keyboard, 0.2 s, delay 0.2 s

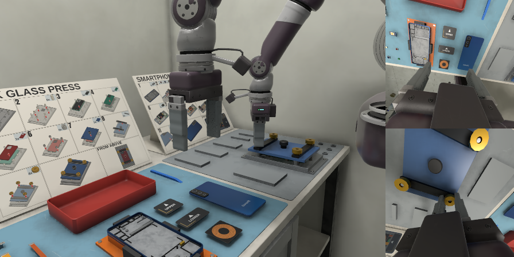R 193 260 815, -1 100 0, -15 0 -99, 25. L 4 147 503, -1 100 1, 65 0 76, 88. Base. Camera 322, -1 25 97, 100 4 0

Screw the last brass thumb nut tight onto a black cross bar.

R> f1 q1 z11
